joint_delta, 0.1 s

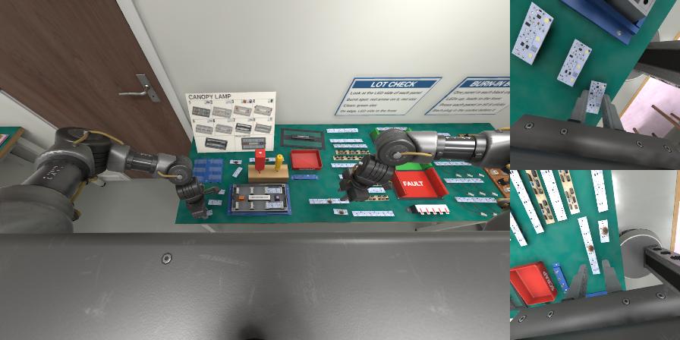R joints 75 56 -111 123 -66 -24 62, 355 -351 142, 0 0 -100, -100 -1 0, 27. L joints 64 31 -119 104 -53 -22 -97, 315 224 18, -17 -4 -98, -95 -24 17, 24. Torso joints 866. Base. Camera 116 0 783, 48 0 -88, 0 -100 0

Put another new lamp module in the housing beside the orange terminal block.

L526508508545471501537495 B500500500
